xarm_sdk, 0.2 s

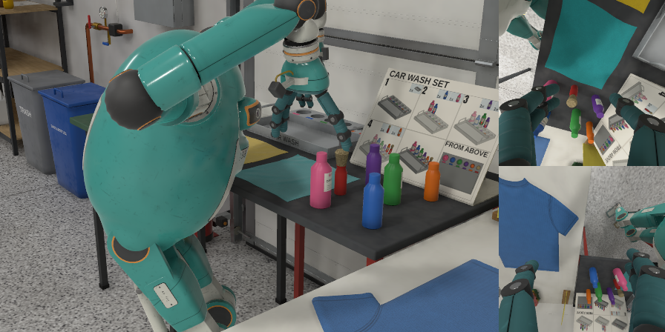R 289 -429 1114, 14 16 -98, -77 63 0, 126, tips 0 -75 146, 12 74 147, -12 74 147. L 329 136 1040, 5 -2 -100, 51 86 1, 75, tips 0 50 146, 12 -41 147, -12 -41 147. Base. Camera 218 -1568 1468, -3 94 -34, 100 3 -1
right.set_servo_cartesian([288.9, -429.1, 1114.4, -179.9, 12.2, -129.3])
right.set_gripper_position(850)
right.move_thumb(0.0, -74.9, 145.6)
right.move_index(11.5, 73.6, 146.7)
right.move_middle(-11.5, 73.6, 146.7)
left.set_servo_cartesian([328.5, 136.0, 1039.7, 179.6, 3.0, 149.0])
left.set_gripper_position(502)
left.move_thumb(0.0, 50.5, 146.0)
left.move_index(11.5, -41.1, 146.9)
left.move_middle(-11.5, -41.1, 146.9)
base.move(0.0, 0.0, 0.0)

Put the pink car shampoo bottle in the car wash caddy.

right.set_servo_cartesian([288.9, -429.1, 1114.7, -179.9, 12.3, -129.3])
left.set_servo_cartesian([332.0, 85.5, 1020.7, 180.1, 2.1, 141.5])
left.set_gripper_position(411)
left.move_thumb(0.0, 41.5, 146.0)
left.move_index(11.5, -36.1, 146.9)
left.move_middle(-11.5, -36.1, 146.9)
base.move(-0.2, 0.0, 0.0)
